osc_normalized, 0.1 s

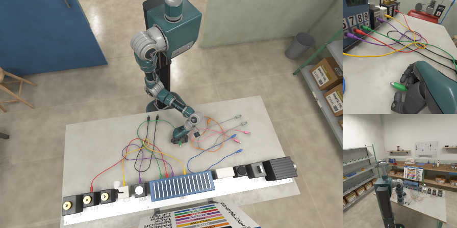R 430 -204 -3, 37 -18 -91, -45 -89 0, 13, tips 17 27 107, 17 66 108, 6 43 74, -10 40 66, -21 39 59. Base. Camera 618 -411 1142, -31 23 -92, 57 82 1

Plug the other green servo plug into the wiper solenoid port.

[0.001, 0.000, -0.005, 0.000, 0.000, 0.000, 0.73, 0.000, 0.000, 0.000, 0.000, 0.000, 0.000, 0.000, 0.000, 0.000, 0.000, 0.000, 0.000, 0.000, 0.000, 0.000, 0.000, 0.000, 0.000]
